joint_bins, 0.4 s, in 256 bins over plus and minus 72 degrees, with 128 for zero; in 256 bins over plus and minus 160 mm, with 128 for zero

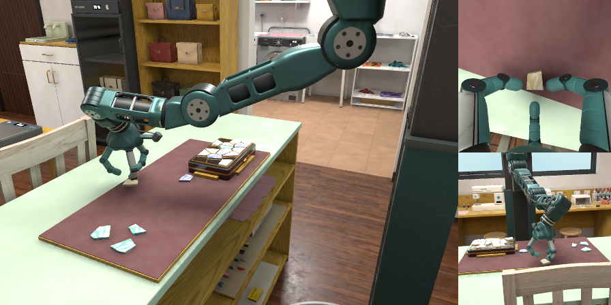R joints -18 58 38 -39 -110 -76, 618 106 41, 0 0 -100, 10 100 0, 44, tips 0 -31 137, 26 15 136, -26 15 136. Torso joints 573. Base. Camera -40 799 506, 40 -83 -40, -90 -44 0

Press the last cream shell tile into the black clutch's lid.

128 128 125 129 130 130 75 128 128 128 128 128 128 128 128 128 128 128 128 128
